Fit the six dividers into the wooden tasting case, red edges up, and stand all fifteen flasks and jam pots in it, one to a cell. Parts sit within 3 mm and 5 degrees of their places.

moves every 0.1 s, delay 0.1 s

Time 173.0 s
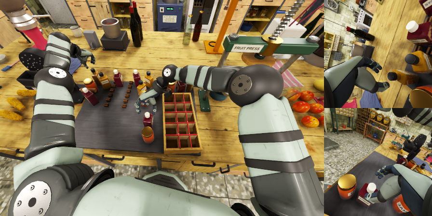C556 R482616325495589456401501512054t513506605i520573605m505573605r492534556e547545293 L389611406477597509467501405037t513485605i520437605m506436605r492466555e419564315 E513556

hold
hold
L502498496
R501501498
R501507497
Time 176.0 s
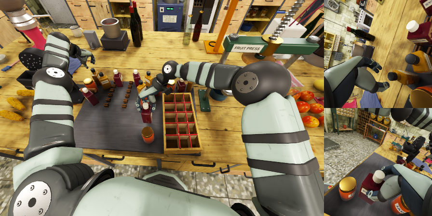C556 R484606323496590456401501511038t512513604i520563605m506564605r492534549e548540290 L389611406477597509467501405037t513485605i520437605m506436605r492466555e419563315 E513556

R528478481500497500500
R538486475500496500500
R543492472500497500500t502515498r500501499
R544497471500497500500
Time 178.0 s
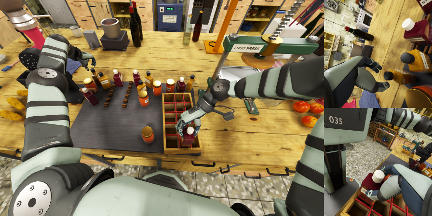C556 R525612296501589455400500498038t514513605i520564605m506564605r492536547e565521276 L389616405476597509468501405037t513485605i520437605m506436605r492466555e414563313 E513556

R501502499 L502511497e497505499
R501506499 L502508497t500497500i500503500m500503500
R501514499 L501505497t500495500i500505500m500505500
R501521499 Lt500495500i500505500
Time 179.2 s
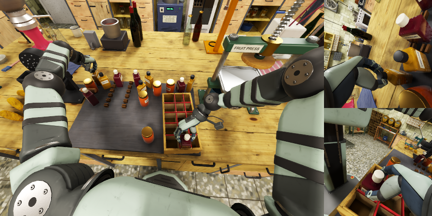C556 R525629297502589454400501498041t514511605i520565605m506565605r492536547e562531285 L390620405476597509467501405019t513477604i520446605m506445605r492466555e412565312 E513556

Ri500502500m500502500 Lr500500498
Rt500496500i500505500m500505500 Li499508498m500507498r500500498
Rt499494500i500506500m500506500r500499504 Lr500500498
Rt499496500i500505500m500505500 Lr500500498
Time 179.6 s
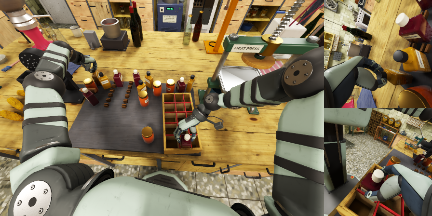C556 R525629297502589454400501498051t514506605i520570605m506570605r492535549e562531285 L390620405476597509467501405017t513476604i521446605m506446605r492466552e412565312 E513556

R501500498t499499500r500499504 L502498496
Rr500499505 L503497495m499507497r500500498
L503497496
hold
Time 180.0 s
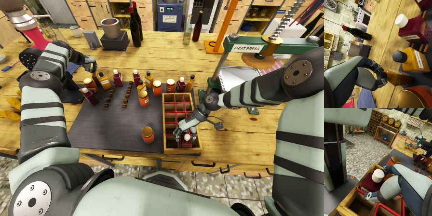C556 R526630297502589454400501498053t513506605i520572605m506571605r492534554e562531285 L390620405476597509468501405017t513476604i521446605m505446605r492466550e411564311 E513556

Rr500500502 Lr500499498
hold
R501496499 L501494497
R500488498 L501485497
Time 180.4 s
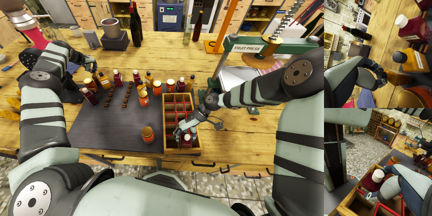C556 R526629297502589454400501498052t513506605i520572605m506571605r492534556e562531284 L390619405476597509467501405017t513476604i521446605m505446605r492465548e411563311 E513556

R500478498 L501473497r500499499
R501468498 L502459497
R500465498t500496500i500505500m500505500 L502450496
R498470499502501501500t500495500m500506500 L502446496
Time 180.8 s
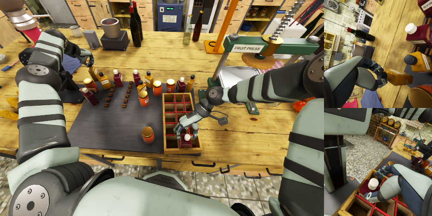C556 R525617297502589454400501499054t513506605i520572605m506572605r492534556e564523278 L390604405476597509467501405017t513476604i521446605m505446605r492464547e416557312 E513556

R491480500504503502500i500505500 L502451497
R481489502507506503500 L504461497
R472495503510508505500 L509473495
R467499503512510506500 L519483491500500499500e494475489
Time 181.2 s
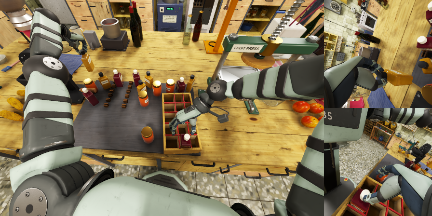C556 R517611298494593464400496506063t513502605i520577605m506577605r492534556e562518273 L391587404476597509467501405017t513476604i521446605m505446605r492464547e422552314 E513556

R465503503513510506500 L534489486
R465505503514510506500 L547491481500501500500
R465507504514511506500 L553492480
R466509505513511506500 L555495480500501501500
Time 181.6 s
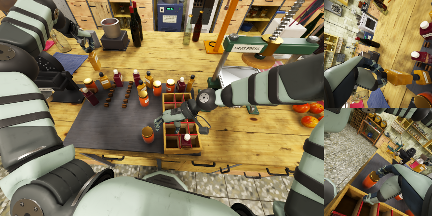C556 R501613302482597485403485520063t513501605i520577605m506577605r492534556e556517273 L409583398477597509467501406017t513476604i521447605m505446605r492464547e412540304 E513556

R466510505513510507500 L555497482
R468511504513510506500 L554498482499501500500
R472511503511509505500 L554498482e506496501
R480510501508506504500e496513513 L553498481500501500500
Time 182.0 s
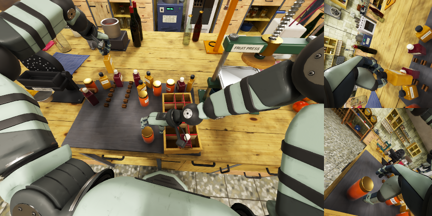C556 R486618305473596506408473529063t513501605i520577605m506577605r492534556e547520276 L433583391476597509466500406017t513476604i521447605m505446605r492464547e412536301 E513556

R489507500505504503500e506512512 L553500481
R497502500e505507506 L554500482500501500500
L555500482
L553501481500501500500
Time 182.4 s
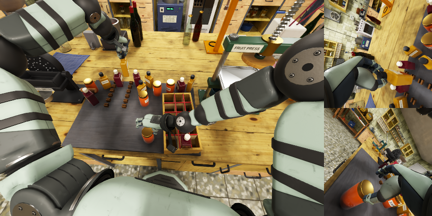C556 R483620305471595511410469531063t513501605i520577605m506577605r492534556e548523279 L456583383476597510465501406017t513476604i521447605m505446605r492464547e419533303 E513556

L552501482500501500500
L552501482
L553502482500501499500
L553503482
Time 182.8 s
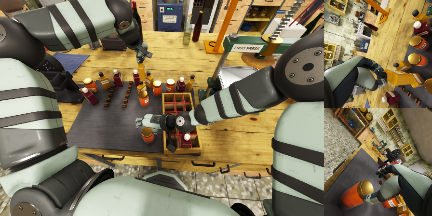C556 R483620305471595511410469531063t513501605i520577605m506577605r492534556e548523279 L479584376476597510464501407017t513476604i521447605m505446605r492464547e432529306 E513556

L553503482500501500500
L552504482
L552505482500501500500
L552506482
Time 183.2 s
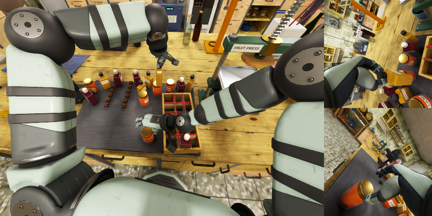C556 R483620305471595511410469531063t513501605i520577605m506577605r492534556e548523279 L501587369476597510463501407017t513476604i521447605m505446605r492464547e449527307 E513556

L552508482500501500500
L551510482
L549512483500501500500
L545516484i498508497
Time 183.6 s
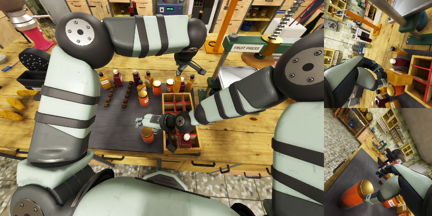C556 R483620305471595511410469531063t513501605i520577605m506577605r492534556e548523279 L524592362476597510462500408017t513476604i521447605m505446605r492464547e469530305 E513556

L536518487
R499500499 L521518492
L508513497
L501506499
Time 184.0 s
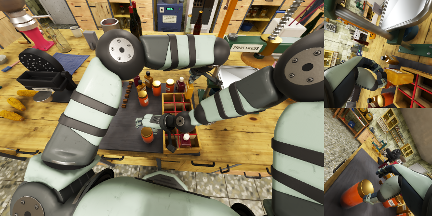C556 R482620305471595511410469531063t513501605i520577605m506577605r492534556e547523279 L535600359476597510462500408017t513476604i520447605m505446605r492464547e479535303 E513556

hold
hold
hold
hold
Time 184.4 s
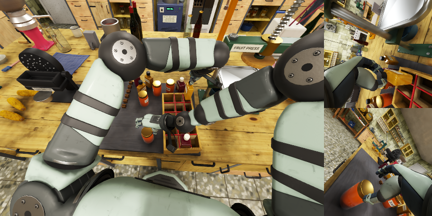C556 R482620305471595511410469531063t513501605i520577605m506577605r492534556e548523279 L535600359476597510461500408017t513476604i520447605m505446605r492464547e479535304 E513556

hold
L497499500
R499500499
L498499500
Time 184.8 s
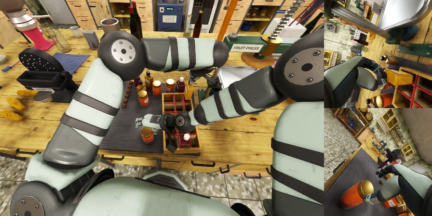C556 R482620305471595511410469531063t513501605i520577605m506577605r492534556e548523279 L534600359476597510462500408017t513476604i520447605m505446605r492464547e479535304 E513556

Lt500487497
hold
hold
R499505499 L499500498500501500500
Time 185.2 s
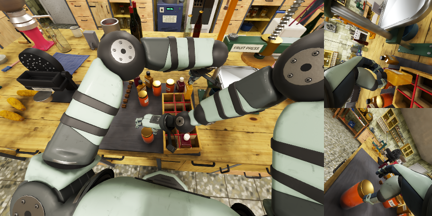C556 R482620305471595511410469531063t513501605i520577605m506577605r492534556e547523279 L534600359476597510461500408017t512476605i520447605m505446605r492464547e479535304 E513556

R499510499 L500501498
R500512500 L500502499500501499500
R500513499 L500502499501502499500
R499512499 L500502498
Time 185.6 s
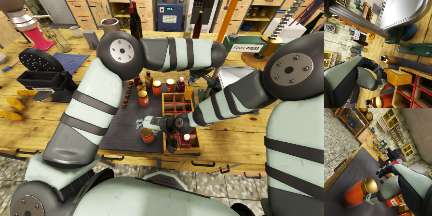C556 R482626305471595511410469531063t513501605i520577605m506577605r492534556e547527283 L534601359477597511459501409017t512476605i520447605m505446605r492464547e478536305 E513556

R499510499i500499500m500498500e505511509 L500504498500501500500
R500507498t500503500i500496500m500495500e507509507 L500511498
R500503499e503505504 L500519499
R500501499i500496500m500495500e501503502 L500523499
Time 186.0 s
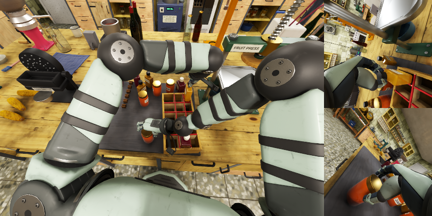C556 R482629306471595511410469531058t513503605i520574605m506573605r492534556e548531285 L534607359477597511459501409017t512476605i520447605m505446605r492464547e478538306 E513556

R500500499t499503500i500495500m500495500 L499524499
Rm500495500 L499522499
Rt500503500i500495500m500495500 L499518499t501490497i499506499m500505498
Rt500498500i500495500m499500500 L500511498t500496499i500502499m500502499
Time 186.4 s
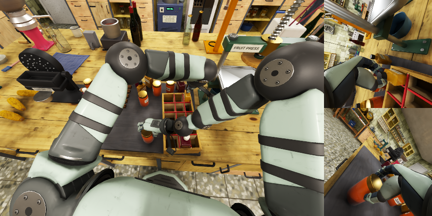C556 R482629305471595511410469531052t513505605i520570605m506569605r492534556e549531285 L534617359477597511459501409018t512476605i520447605m505446605r492464547e479543308 E513556

Rt500499500i499500500m500499500 L500507498t500501500i500499500m500499500
Rt500505500i499499500m500497500r500500499
Rt500512500i499496500m500494499r500500497 Lt500501500i500499500m500499500
Rt501515499i500493499m500493498 Li500499500m500499500
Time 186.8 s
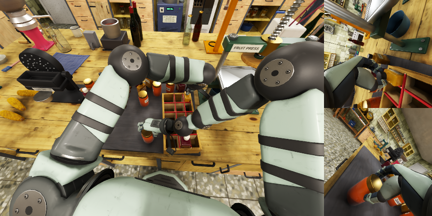C556 R482629306471595511410469531050t513506605i520569606m505569605r492534554e549531286 L535618359477597511459501409021t511478605i520445605m505444605r492464547e479544309 E513556

Rt501513499m500493498 Lt500503500i500497500m500497500
Rt501513499i500492499m500491498r500500498 Lt501507500i500493500m500493500r500501502
Rr500500498 Lt501506500r500502505
Rm500492499r500500498 Lt501503500m500496500r500502506
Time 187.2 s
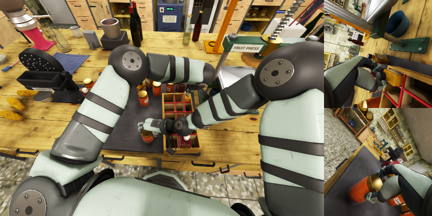C556 R482629306471595511410469531049t513506605i520568605m505568605r492534552e549531286 L535619359477597511459501409032t512483605i520440605m505439605r492465549e479544309 E513556

Rr500500498
R500495499 L499495499r500500504
R500486499t500514499r500500498 L499488499
R500476498501499500500t500515499i499492500m500492499r500501498 L497483500
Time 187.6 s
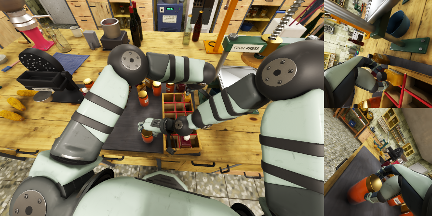C556 R482627305471595511410469531046t513507605i520566605m506565605r492534550e549529284 L534616359477597511459501409033t512484605i520438605m505438605r492466555e479543308 E513556

R500469498501498500500t500516498i499492499m500492498 L494483501500499498500
R503467497500494500500 L485486507500496495500t500503500i500497500m500497500
R508472497500488500500i499493499r500501499 L471491514500493493500t500507500i500493500m500494500
R512479497500484499500 L461495520499491490500t500510500i500490500m500491500e457500515
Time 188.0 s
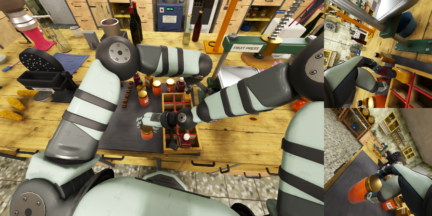C556 R484614305471595509407469522045t513507605i520565605m506565605r492535548e553520277 L528611363483598510464503407038t512486605i520435605m505435605r492466555e471539310 E513556

R514482496500482499500 L455496524499490488500t500511500i500489500m500489500e450503515
R514484495500481499500 L452497525499489488500t500511500i500489500m500489500e450505511
R514485495501481499500 L452498524499488488500
R514486494501481499500 L453498523499488487500
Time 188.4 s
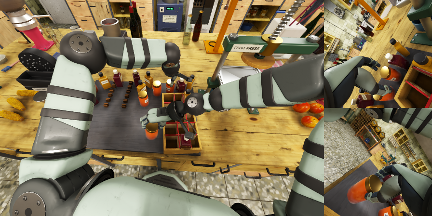C556 R491607302471596501404471495045t512507604i520565605m506565605r492536547e559518274 L508610374500600507481507402064t512498605i520422605m505423605r492466555e449540314 E513556

R514486494500481499500 L453499524499489487500
R515488495500481499500 L453499524499489488500
R515489495500481499500 L453500524499489488500
R515489495500481499500 L454501524499489488500
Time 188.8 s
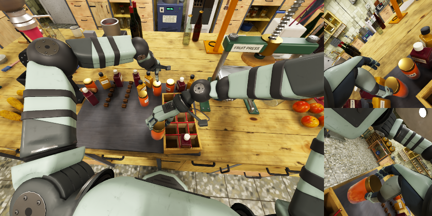C556 R497602300473596493409473468045t512507604i520565605m506565605r492536547e562519274 L488610385518598507499507400067t512500605i520421605m505421605r492466555e430544314 E513556

R514489494500481499500 L454501524499488488500e467519496
R514489494500481499500 L453501524500488487500e471519496
R514490494500481499500 L453502524500489487500e476516495
R515491494500481499500 L458503521499490489500e483514496
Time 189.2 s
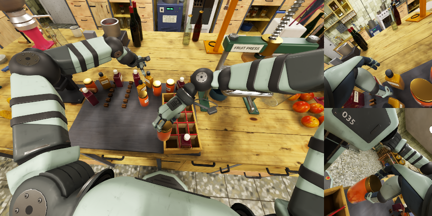C556 R504597298479597485424474440045t512507604i520565605m506565605r492536547e564521276 L465611398537592510520503402067t512500605i520421605m505421605r492466555e416551311 E513556

R515492495500480499500t502516499 L464504518499491491500e488515498
R514494495500482499500 L475506512500493493500e493512500
R513496495500484499500 L487509506
R510501495500488500500 L496507501500499499500
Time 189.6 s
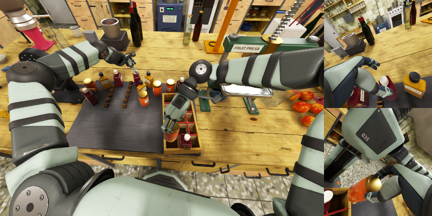C556 R510596296485597480442475423045t514507605i520565605m506565605r492536547e564524278 L456615403544589513527501404067t512500605i520421605m505421605r492466555e412556310 E513556

R506509496500493500500
R503515497
R501518498500499500500
R500514498
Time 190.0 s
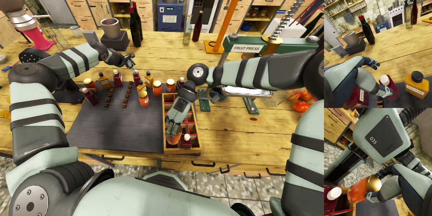C556 R511602296486597479445475420045t514507605i520565605m506565605r492536547e561526281 L456615403544589513528500404067t512500605i520421605m505421605r492466555e412557311 E513556

R500507499
hold
Rt500516498m500493499
hold
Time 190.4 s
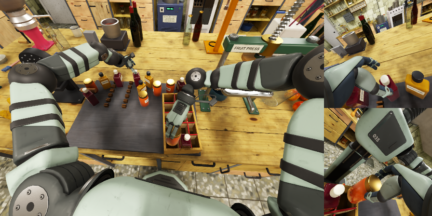C556 R511604296486597479445475420045t514507605i520565605m506565605r492536547e560526281 L456615403544589513528500404067t512500605i520421605m505421605r492466555e412557311 E513556

hold
R501498498
R502498498 L502499498
hold
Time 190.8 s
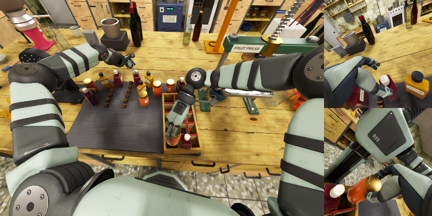C556 R511604296486597479445475420045t513507605i520565605m506565605r492536547e560526281 L456615403544589513528500404067t512500605i520421605m505421605r492466555e412557311 E513556

hold
hold
R500501498502500499500 L501504498
R500504498 L501511498
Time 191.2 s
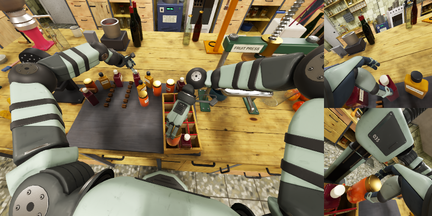C556 R511604296486597481445476420045t513507605i520565605m506565605r492536547e559526281 L456616403544589513528500404067t512500605i520421605m505421605r492466555e412557311 E513556

R500507498502500499500 L500518497
R500509498503500499500 L500523498
R501511498 L501524499
R501513498502500500500 L501521499i500502500m500502500
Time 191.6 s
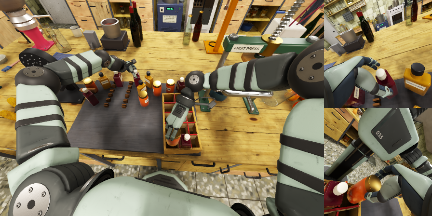C556 R511609296488598484445480419045t513507605i520565605m506565605r492536547e555525281 L457625402544589513528500404067t512500605i520421605m505421605r492466555e413561312 E513556

R501516498 L501514499t500496500i500506500m500505500
R501520498501500500500 L501507498
R501523498 Li500506500m500505500
R501524498t499515499 Lt500496500i500506500m500505500
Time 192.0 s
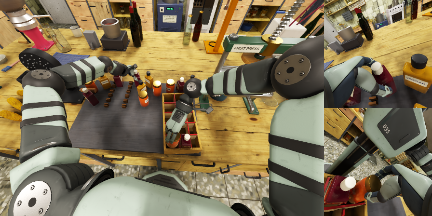C556 R511618295488598485445481419045t513507605i520565605m506565605r492536547e551528283 L457630402544589513528500404058t512497605i520427605m505426605r492466555e413563312 E513556

R501521499 Lt500496500i500506500m500505500
R501517499t499512499i499495499m500495498 L501499499t500496500i499500500m500505500
R501512498t501504500i500498500m500498500 Lt501500500i499501500m501500500
R500507498t501500500i500501500m500501500 Lt501494500i499503500m500502499r500500499
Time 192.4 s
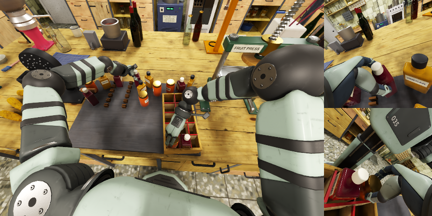C556 R511626295488598485445481419046t513507605i520566605m506566605r492536547e548533287 L457630403544589513528500404054t512495605i520429605m505429605r492466555e413563312 E513556

R500502499t501499500 Lt501488500i500506500m500505499r500500497
R501501499i500501500m500501500 Lt501485499i500508500m500507499
Rt500499500i500501500m500501500 Lt500486499
Rt500497500i500503500m500503500 Lt500486499i499509499m500508499r500500498
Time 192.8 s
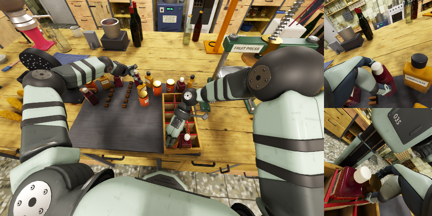C556 R511627296488598485445481419049t513506605i520568605m506567606r492536547e548533287 L457630403544589513528500404051t513493605i520430605m505430605r492466553e413563313 E513556

Rt500493500i500508500m500509500r500499502 Lr500500498
Rt500494500i500509500m500509500r500499504 Lr500500498
Rt500498500i500505500m500506500r500499505 Lr500500498
R501498498t500502500r500499505 L501497498
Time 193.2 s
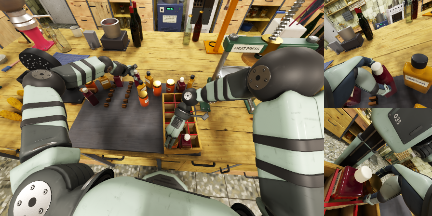C556 R511627296488598485445481419063t513500605i520576606m506576606r492535551e548534287 L457630403544589513528500404051t512493605i520431605m505431605r492466550e413563312 E513556

R500491498r500499504 L501491498t501485499r500500498
R500482498 L501481498
R502476498501502500500r500500502 L500466499
R505474499500504500500t499501500i500499500m500498500 L500454498r500499499
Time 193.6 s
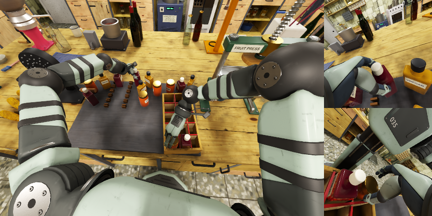C556 R511620295488598486444481419061t513502605i520576605m506576606r492534555e550529284 L457623402544589513528500404051t512494605i520431605m505431605r492466548e413560311 E513556

R509478501500508499500t499505500i500495500m500495500 L501448498
R512483503500513498500t500508500i500492500m500492500 L501449498e503482496
R514487504500516498500t500511500i500490500m500490500 L503456496
R516490505500518498500t500509500i500496500m500495500 L506465492t502485499r500499499
